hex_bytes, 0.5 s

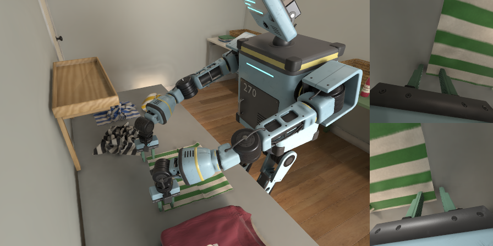R -190 798 856, 0 100 0, -92 0 -38, 39. L -77 798 565, 1 100 1, 93 -1 37, 39. Base. Camera 1611, 0 56 83, 100 0 0

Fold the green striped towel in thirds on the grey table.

7FD7DC7F28098107FBD208028237F0800806808D21800800800
